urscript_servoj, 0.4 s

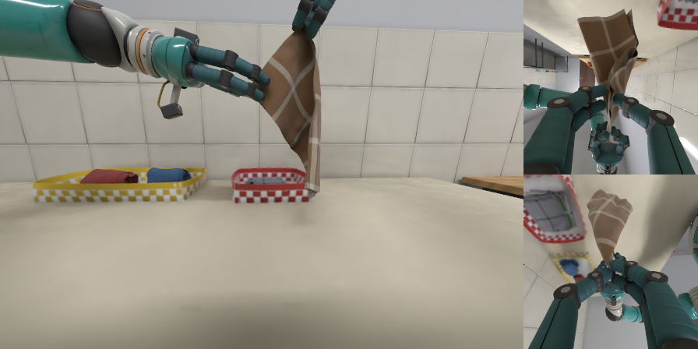R joints 117 63 -41 96 116 -98 -108, 480 -84 1096, 0 47 -88, -100 1 1, 0, tips 0 -6 144, 12 7 146, -12 7 146. L joints 96 72 -57 113 -38 35 36, 478 -12 1009, -2 -96 -29, 100 -2 0, 8, tips 0 12 144, 12 -14 146, -12 -14 146. Torso joints 362. Base. Head -3 12. Camera 185 -5 937, 98 -5 -21, -5 -100 0
servoj([2.0363, 1.0997, -0.7190, 1.6814, 2.0191, -1.7142, -1.8876]) # right
rq_move(255) # right
set_thumb([0.000, -0.006, 0.144]) # right
set_index([0.012, 0.007, 0.146]) # right
set_middle([-0.012, 0.007, 0.146]) # right
servoj([1.6711, 1.2522, -1.0028, 1.9660, -0.6561, 0.6148, 0.6219]) # left
rq_move(238) # left
set_thumb([0.000, 0.012, 0.144]) # left
set_index([0.012, -0.014, 0.146]) # left
set_middle([-0.012, -0.014, 0.146]) # left
set_torso([0.362])
set_base([0.000, 0.000, 0.0000])
set_head([-0.0505, 0.2103])

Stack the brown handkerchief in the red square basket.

set_thumb([0.000, -0.005, 0.144]) # right
set_index([0.012, 0.006, 0.145]) # right
set_middle([-0.012, 0.006, 0.145]) # right
rq_move(255) # left
set_thumb([0.000, 0.000, 0.140]) # left
set_index([0.012, -0.004, 0.143]) # left
set_middle([-0.012, -0.004, 0.143]) # left
